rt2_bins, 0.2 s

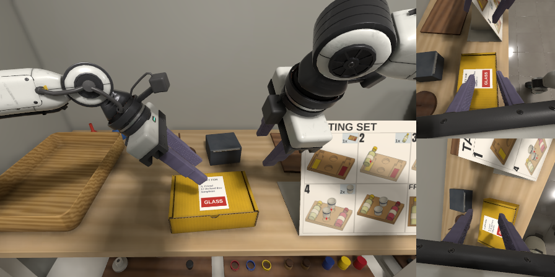R 499 -121 251, 49 5 -87, -86 -9 -50, 60. L 481 29 201, 14 -60 -79, -98 -22 0, 50. Base. Camera 159 1 500, 83 1 -56, 1 -100 0

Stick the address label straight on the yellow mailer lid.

1 128 128 128 128 128 128 135 128 128 128 128 128 128 155 128 128 128
